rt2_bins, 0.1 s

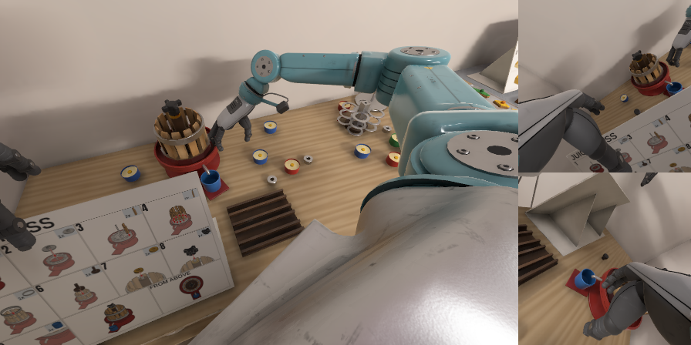R 485 -303 985, 8 -3 -100, 32 95 0, 68, tips 15 5 125, 21 88 125, 4 88 125. L 400 69 1184, 0 1 -100, -99 16 0, 96, tips 15 12 123, 21 -106 124, 4 -106 125. Base. Head -43 52. Camera 107 -52 1406, 45 -42 -78, -68 -73 0

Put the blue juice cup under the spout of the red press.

0 128 110 128 130 132 128 73 128 128 128 128 128 128 128 128 128 128 128 128 128 128 128 0 128 128 128 128 128 128 128 128 128 128 128 128 128 128
